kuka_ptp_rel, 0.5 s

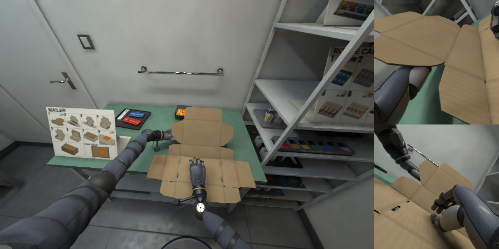R joints -1 10 -48 92 -95 -40 102, 499 11 820, 81 13 -57, 56 9 82, 6, tips 15 39 123, 21 61 125, 4 60 125, -12 61 122, -28 63 109. L joints 40 19 -34 52 101 -50 -82, 660 94 817, 25 -42 -87, -37 79 -49, 29, tips 56 -103 75, 27 -141 100, 4 -153 102, -18 -145 98, -40 -121 88. Torso joints 723. Base. Head 5 42. Camera 133 7 1441, 74 6 -67, 9 -100 0

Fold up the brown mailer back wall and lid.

R: PTP_REL {A1 0.05, A2 0.00, A3 0.03, A4 -0.07, A5 0.03, A6 0.04, A7 0.02}
R: GRIP(37.4)
R: SET_thumb({thumb_x -0.4, thumb_y -6.8, thumb_z -0.3})
L: PTP_REL {A1 -6.71, A2 8.15, A3 -3.15, A4 19.00, A5 2.12, A6 -3.90, A7 5.71}
L: GRIP(28.2)
L: SET_thumb({thumb_x 0.3, thumb_y -1.2, thumb_z -0.3})
